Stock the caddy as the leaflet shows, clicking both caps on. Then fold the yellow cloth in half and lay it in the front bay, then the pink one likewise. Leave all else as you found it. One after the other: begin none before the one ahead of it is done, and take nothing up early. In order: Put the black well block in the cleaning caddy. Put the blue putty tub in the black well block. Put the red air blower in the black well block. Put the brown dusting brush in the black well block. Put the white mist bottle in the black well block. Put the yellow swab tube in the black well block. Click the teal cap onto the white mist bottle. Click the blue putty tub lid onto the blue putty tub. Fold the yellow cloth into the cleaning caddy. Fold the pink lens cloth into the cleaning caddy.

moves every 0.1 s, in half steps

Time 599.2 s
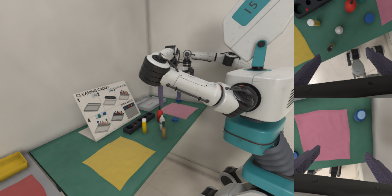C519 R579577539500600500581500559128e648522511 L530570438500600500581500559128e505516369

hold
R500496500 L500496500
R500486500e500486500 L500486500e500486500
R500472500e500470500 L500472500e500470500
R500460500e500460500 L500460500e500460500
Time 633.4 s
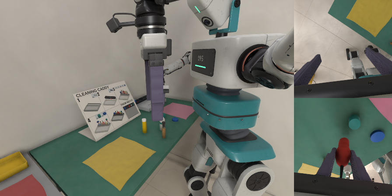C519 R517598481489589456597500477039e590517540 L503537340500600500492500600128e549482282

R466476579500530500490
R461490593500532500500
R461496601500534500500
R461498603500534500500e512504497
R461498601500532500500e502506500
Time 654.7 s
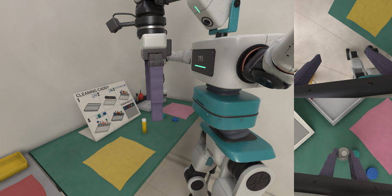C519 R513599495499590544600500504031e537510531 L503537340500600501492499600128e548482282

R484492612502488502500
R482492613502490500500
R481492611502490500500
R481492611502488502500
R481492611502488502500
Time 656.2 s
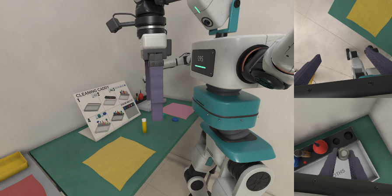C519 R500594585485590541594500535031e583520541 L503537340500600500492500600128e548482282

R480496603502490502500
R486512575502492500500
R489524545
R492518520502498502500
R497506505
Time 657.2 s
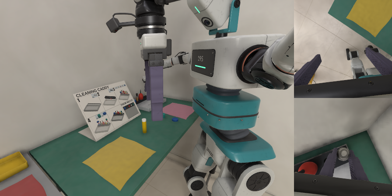C519 R497598603482589542592500540031e574517541 L503537340500600500492500600128e548482282

R500528500
R500532500
R500532500498500500500
R500526500
R500516500
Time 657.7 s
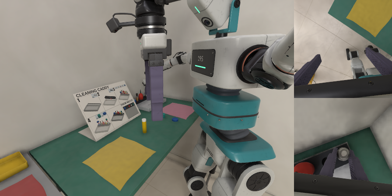C519 R497606603482589541592500540031e570517541 L503537340500600500492500600128e548482282

hold
hold
R500500500500500500512
hold
hold
hold
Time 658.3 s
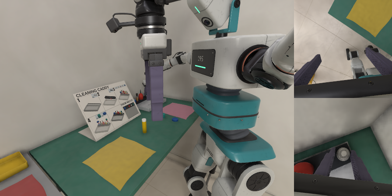C519 R497607603482589541592500540043e570517541 L503537340500600500492500600128e548482282

hold
hold
R500454498
R499408496
R503400487498502498500
R502418473495504497500
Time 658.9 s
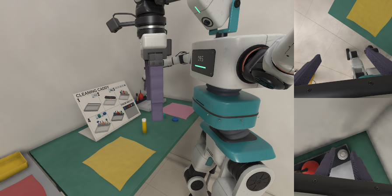C519 R497592601482590541592500540043e576517541 L503537340500600500492500600128e548482282

R499454439489510494500
R499488404482514492510
R499502385477516491500e493502497
R500506381476516491500e490504500
R498506380476516493500
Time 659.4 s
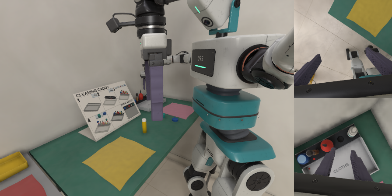C519 R497586577491596527596500529043e576517541 L503537340500600500492500600128e548482282

R500506379476518493500
R498506380474518493500
R498506380474516493500
R498504380474516495500
R498504380474516495500
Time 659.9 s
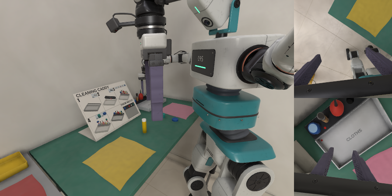C519 R496587544499600507599500513053e572516541 L503537340500600500492500600128e548482282

R498504380475516497500
R496504380473516498500
R496504380473516498500
R496502380473518500500
R496502380475518499500
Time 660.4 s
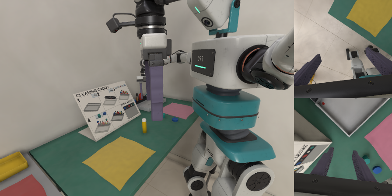C519 R495588512500599484600500498053e568515541 L503537340500600500492500600128e548482282

R494500380476516501500
R494500380474516502500
R495502382474516504500
R493502383474516504500
R492500381474516504500
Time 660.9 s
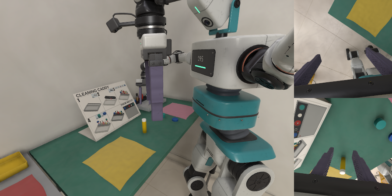C519 R493588480494593463598500482053e563515540 L503537340500600500492500600128e548482282

R493500383475516506500e474494495
R493498383475516508500e470490494 Le500494500
R491500383475518508500e464496494
R490502392477516507500e457500491
R495516419483512506500e461502490
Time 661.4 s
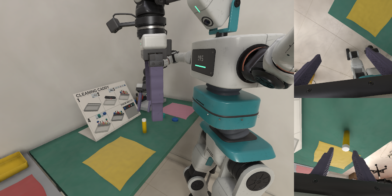C519 R491589448482582446595499468053e553514538 L503537340500600500492500600128e549482282

R495528450489508505500e467504491
R499522476e482504494
R499508494e496500499
hold
hold
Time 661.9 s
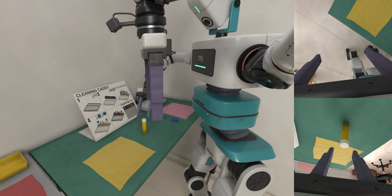C519 R491592442478579442593499464053e548514537 L503537340500600500492500600128e549482282

R502534502
R502566502500500502500
R502564502
R500542502
R500522502
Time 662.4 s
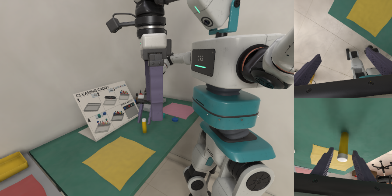C519 R491605442478579442593500464053e545517535 L503537340500600500492500600128e549482282

hold
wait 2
R500498500500500500460
R500500500500500500460
R500500500500500500460
hold
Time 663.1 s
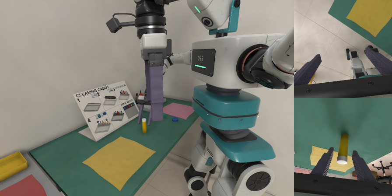C519 R491605442478579443593500464045e544517535 L503537340500600500492500600128e549482282

hold
R500500500500500500465
hold
hold
R500474500500504500500
R498430500500514500500
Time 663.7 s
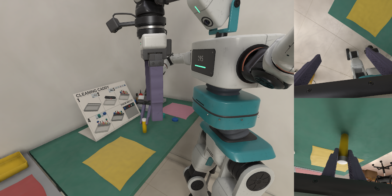C519 R491603442477579443593500463025e546517535 L503537340500600500492500600128e549482282

R497400503500520500500
R497394505500522500500
R496408519500524500500
R494428540500526500500
R496454564498528500500
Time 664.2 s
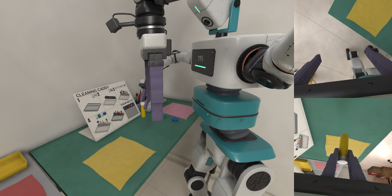C519 R490578447465579450583501444025e559514540 L503537340500600500492500600128e549482282

R495478591498530500500
R495494608500532500500e603526504
R494500612500532498500e594528498
R492500612500532500500e586528491
R495500616502532500500e577524487
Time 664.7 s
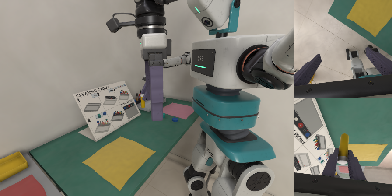C519 R489575475451578461563500422025e586520540 L503537340500600501492499600128e549482282

R497502615502532500500
R497502615500532500500
R497502615500532500500
R497500615502534500500e538508487
R497500615502534500500e524512489
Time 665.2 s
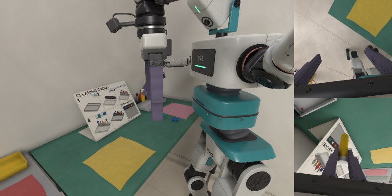C519 R488576507442578477536500407025e601523536 L503537340500600500492500600128e549482282

R495498616500532500500e519510492
R497500615500532500500e515502495
R499500617502534500500e507502496
R499500617502534500500e502500500
R499500615502532500500e494502501
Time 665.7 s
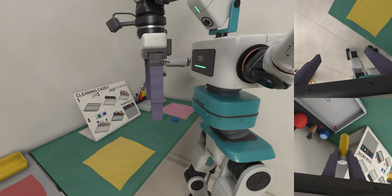C519 R487575539438579496506499400025e604525535 L503537340500600500492500600128e549482282

R499500615500532500500e489498505
R499500617500532500500e483492508
R499500617502534500500e481494508
R499498615502534502500e474494510
R500502611502532500500e473496508
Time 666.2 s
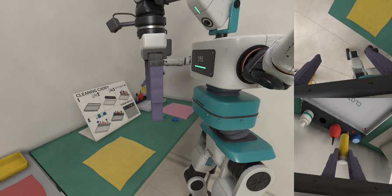C519 R487576571440579514476499403025e599524537 L503537340500600500492500600128e549482282

R500510604502532500500e471496508
R500524586502532500500
R501544561502530500500
R502562536502528502500
R502578518502528502500
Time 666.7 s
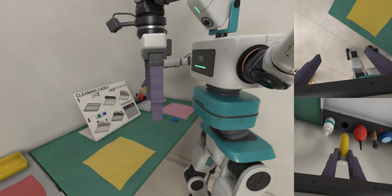C519 R488585591447579531449500414025e592522539 L503537340500600500492500600128e549482282

R501566504500520500500
R500532498
hold
R502500500500500500500
hold
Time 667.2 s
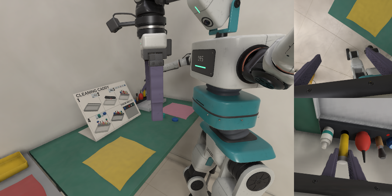C519 R488593592450579536442500419025e589521540 L503537340500600500492500600128e549482282

hold
R502504500
R504510501e498508500
R504522501e494506501
R502530500e490502502
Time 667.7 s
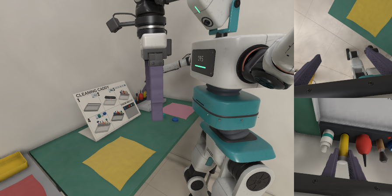C519 R489597592450579536442500419025e589521540 L503537340500600500492500600128e549482282

R500534500e486498503
R498532500500500500500e484500503
R500526500
R502516500
R502508500
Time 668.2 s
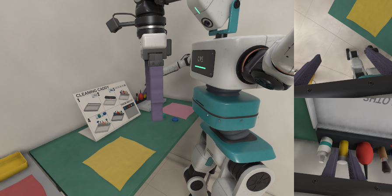C519 R489603592450579536442500419025e586521540 L503537340500600500492500600128e549482282

hold
hold
R500504500500500498512
hold
hold
hold
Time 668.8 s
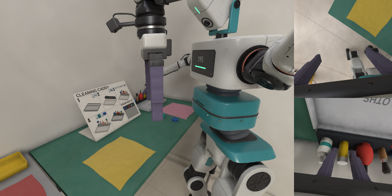C519 R489604592450579536441500419037e586521540 L503537340500600500492500600128e549482282

hold
hold
R499456496500502500500
R502418491
R511422477497508495500
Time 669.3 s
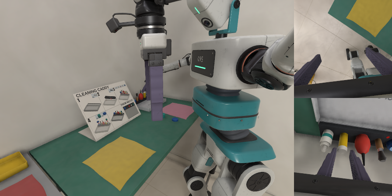C519 R489593590451579537440500420037e589521540 L503537340500600500492500600128e549482282

R518450461492514490522e516502497
R524480441489520486500e508502498
R533502425486524485500e502498500
R537516418484526483500e498498500
R538520414480528484500e492496502
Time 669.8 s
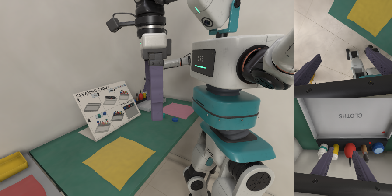C519 R497590572469589534425500434059e592521539 L503537340500600500492500600128e549482282

R537522408478528482500e486498503
R539522407478528482500
R537522408478528484500
R537520406479528486500
R537520406477528487500
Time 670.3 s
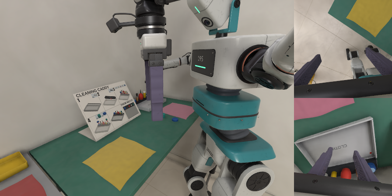C519 R507596547489597521410500456059e589520540 L503537340500600500492500600128e549482282

R537520406475528489500e490504500
R536520404475528489500e498508500
R534518404476528491500e500506500
R532516405474528493500
R533516407474528495500
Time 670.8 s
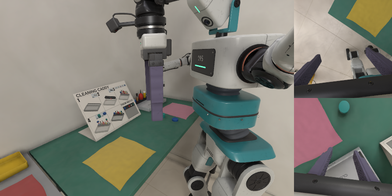C519 R516600521499600500402500482059e588521540 L503537340500600500492500600128e549482282

R533516407474528495500
R530516405473528498500e520508496
R528516406473528500500e525510494
R528518412475526499500e521510493
R521526436482518500500
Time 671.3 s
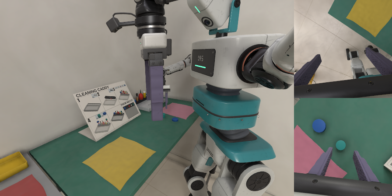C519 R524605497498598478400500507059e593522539 L503537340500600500492500600128e549482282

R512534461488512501500
R504524483
R501508496
hold
hold
R500524502e483482506
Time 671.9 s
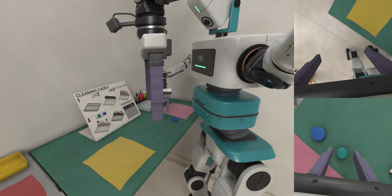C519 R525609493497597475401500511059e593522539 L503537340500600500492500600128e549482282

R499544504e469476509
R498542502e469484507
R500526500e480490504
R500512500
hold
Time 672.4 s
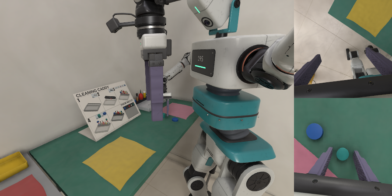C519 R525618493497597474401500511059e587518540 L503537340500600500492500600128e549482282

hold
hold
R502500500500500500460
R502500500500500500460
R500500500500500500460
R500500500500500500460
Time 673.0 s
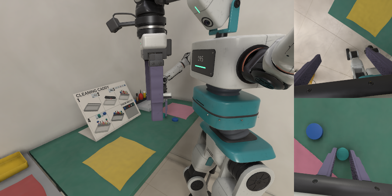C519 R525618493497597475401500511032e587518540 L503537340500600500492500600128e549482282

R500500500500500500464
hold
R498494502500502500500
R493466516500512500500
R489442535500526500500
R483446563500534500500
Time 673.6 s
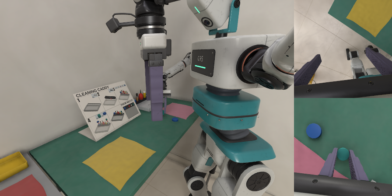C519 R524611497494597475402500521031e593518539 L503537340500600500492500600128e549482282

R476466587498538498500e539508489
R471476601498540498500e525508492
R471476601500538500500e513508495
R473476600502538500500e508504498
R471476601502538500500e498506500
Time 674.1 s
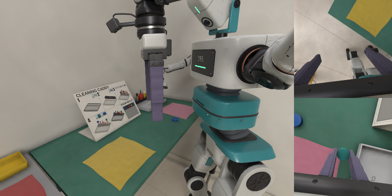C519 R517603523486596477416500554031e599520537 L503537340500600500492500600128e549482282

R471476601502538500500
R471476601502538500500
R473478600502538500500
R473476600502538500500e477502505
R473476602502538500500e471504506
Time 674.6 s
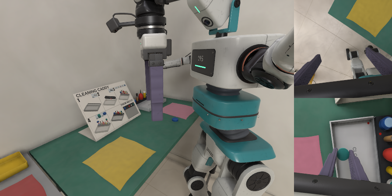C519 R509596551480597484440501580031e594520539 L503537340500600500492500600128e549482282

R473478602502540502500
R473478600502540500500
R473474600502538500500
R473476602504538499500
R473476602504538499500
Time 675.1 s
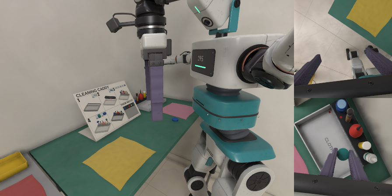C519 R502590579475597492474501596031e581517541 L503537340500600500492500600128e549482282

R474478598502536500500
R475482591502536500500
R481500572504536499500
R488520548504534499500
R496520528502522500500
